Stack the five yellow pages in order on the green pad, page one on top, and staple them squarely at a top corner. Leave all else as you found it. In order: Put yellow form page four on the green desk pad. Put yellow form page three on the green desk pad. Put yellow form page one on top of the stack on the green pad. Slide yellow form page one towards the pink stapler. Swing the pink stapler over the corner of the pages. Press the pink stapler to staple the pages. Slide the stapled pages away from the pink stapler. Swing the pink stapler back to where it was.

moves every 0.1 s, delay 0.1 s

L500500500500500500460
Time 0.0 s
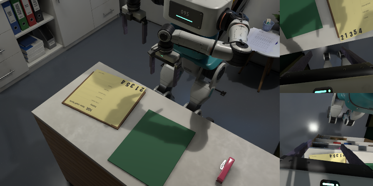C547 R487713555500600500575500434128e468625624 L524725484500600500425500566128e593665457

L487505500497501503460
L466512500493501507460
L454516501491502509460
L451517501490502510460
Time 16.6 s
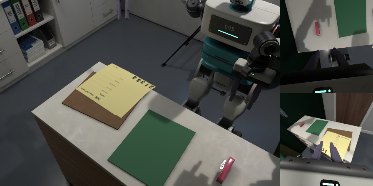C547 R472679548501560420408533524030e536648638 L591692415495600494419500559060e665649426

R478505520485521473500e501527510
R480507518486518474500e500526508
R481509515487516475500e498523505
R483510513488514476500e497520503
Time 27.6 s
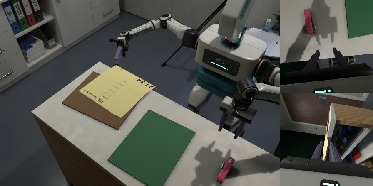C547 R458758557485500401500600500030e539741644 L591742415495600494419500559060e665699426

R498500489
R497500478
R496500474
R496500477
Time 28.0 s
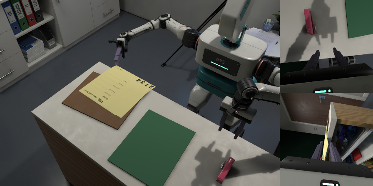C547 R457758552485500401500600500030e537741643 L591742415495600494419500559060e665699426

R498500486
hold
R500500500500501500500
R500500500500501500470
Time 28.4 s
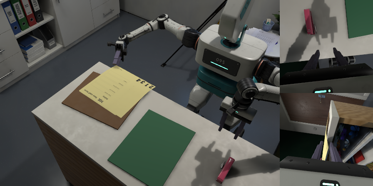C547 R456758546485500401500600500030e534741642 L591742415495600494419500559060e665699426

hold
hold
hold
hold
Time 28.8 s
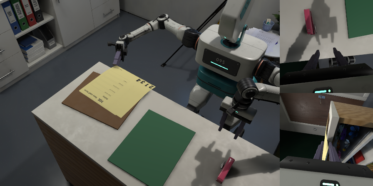C547 R456758545484500401500600500011e534741642 L591742415495600494419500559060e665699426

hold
hold
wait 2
R499479495504500500500
R498457490509500499500
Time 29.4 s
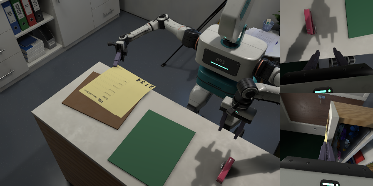C547 R456758546484500401500600500002e534741642 L591742415495600494419500559060e665699426

R498451485510500498500e494475500
R498452484507500499500e491480497
R497451482504500500500e489484495
R497450479503500500500e484487492
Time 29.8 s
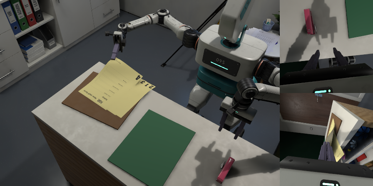C547 R455738540485514402502599514002e532730642 L591742415496600494419500559060e665699426

R497450480
R497450482500500499500
R497449484
R498449485500500500500
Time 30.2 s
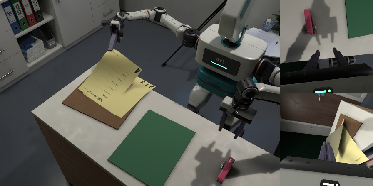C547 R454716531485517403502599517002e524725637 L591742415495600494419500559060e665699426

R498448486
R498448486e471502472
R498448486
R498448485
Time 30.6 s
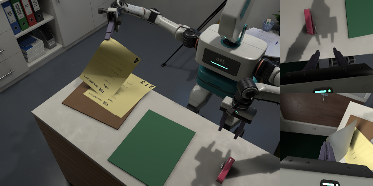C547 R453693525485518403503598518002e513724627 L591742415495600494419500559060e665699426

R501453480
R505460473
R512476463
R519492455499499500500
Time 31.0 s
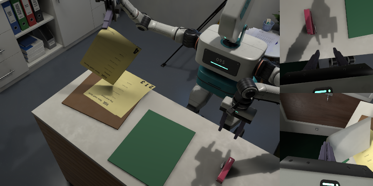C547 R454672515485518403503598518002e499722607 L591742415496600494419500559060e665699426

R522500451
R522501451500499500500
R523501452500499501500
R523500452500498500500
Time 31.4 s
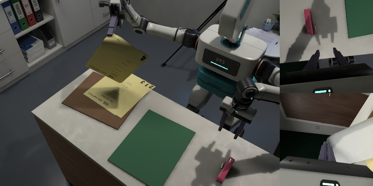C547 R463671494486518402503598517002e495720597 L591742415496600494419500559060e665699426

R522501451
R522501451500499500500e496492471
R522500452499499501500e498491473
R522499453499499501500e499492468
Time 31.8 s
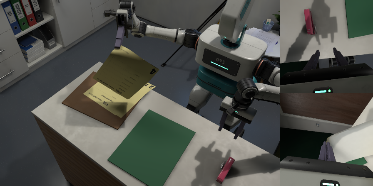C547 R473671472489518402502598518002e493718584 L591742415496600494419500559060e665699426

R522500452500499500500
R523500451500499500500
R522501452500499500500
R521501452499499500500
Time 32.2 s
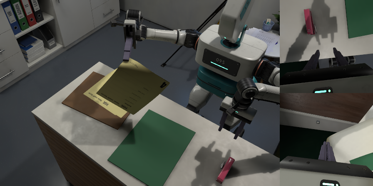C547 R483671451490518402501598518002e493714568 L591742415496600494419500559060e665699426

R522500452499499500500
R522500452500499500500
R522500453500499500500
R521501455500499500500
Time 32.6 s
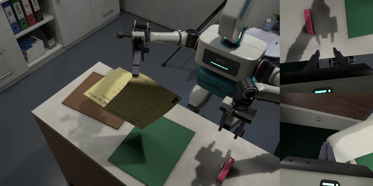C547 R493671429492518402501598518002e497710550 L591742415496600494419500559060e665699426

R518500461499499500500
R515500467
R513500471
R512500473500499500500
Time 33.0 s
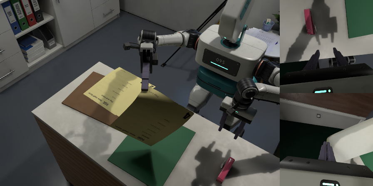C547 R501671411494517402501598517002e505707536 L591742415496600494419500559060e665699426

R507500484
R502500495
hold
hold
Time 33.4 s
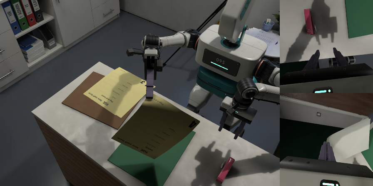C547 R504671403495517402501599517002e510705530 L591742415496600494419500559060e665699426

hold
R500500501
hold
hold
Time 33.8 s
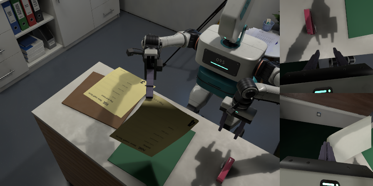C547 R504671403495517402501599517002e509705530 L591742415495600494419500559060e665699426

hold
hold
hold
hold
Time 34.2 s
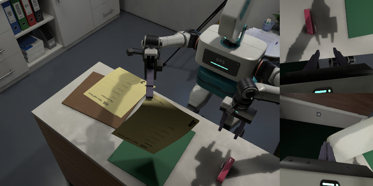C547 R504671403495517402501599517002e509705530 L591742415495600494419500559060e665699426

hold
hold
hold
hold
